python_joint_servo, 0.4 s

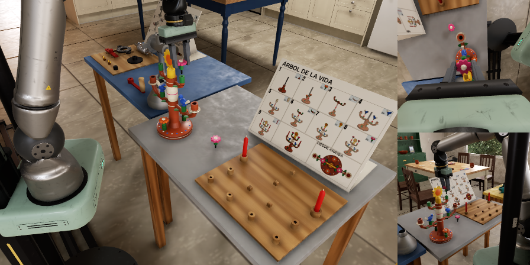R joints -23 14 19 95 -12 74 -71, 426 273 1104, 6 -12 -99, -90 -44 0, 35. Torso joints 489. Base. Camera 372 -649 1514, 9 79 -60, 99 -12 -1
arm.servo_j([-0.405, 0.241, 0.329, 1.652, -0.217, 1.300, -1.236])
arm.gripper.move(0.035)
torso.move(0.489)
base.move(0.000, 0.000, 0.000)

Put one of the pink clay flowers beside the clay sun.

arm.servo_j([-0.413, 0.254, 0.329, 1.658, -0.231, 1.295, -1.222])
arm.gripper.move(0.030)
